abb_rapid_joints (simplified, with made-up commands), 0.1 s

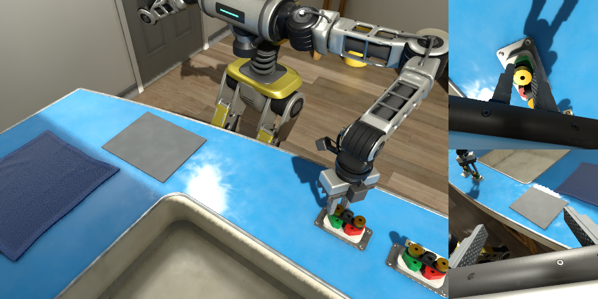R joints 7 58 58 138 -51 92 -3, 250 -246 323, 46 77 -44, 86 -50 2, 110. L joints 65 99 -72 99 -88 82 -118, 313 541 58, 0 1 -100, -88 47 0, 25. Torso joints 394. Base. Camera 784 671 688, -48 -51 -72, -71 70 -3
T_ROB_R: MoveAbsJ [7.3,58.0,58.2,138.0,-50.8,92.0,-3.3], v10, fine, tool0;
T_ROB_R: g_MoveTo 110.0;
T_ROB_L: MoveAbsJ [64.5,99.3,-72.2,98.7,-87.6,81.9,-118.0], v10, fine, tool0;
T_ROB_L: g_MoveTo 25.4;
Set_torso [394.0];
Set_base [0.0,0.0,0.0];

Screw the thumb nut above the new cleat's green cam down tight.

T_ROB_R: MoveAbsJ [7.3,58.1,58.1,138.0,-50.9,91.9,-3.3], v10, fine, tool0;
T_ROB_L: MoveAbsJ [63.5,99.0,-71.4,98.2,-87.2,82.1,-112.0], v40, fine, tool0;
T_ROB_L: g_MoveTo 38.7;
Set_base [-0.1,0.0,0.0];
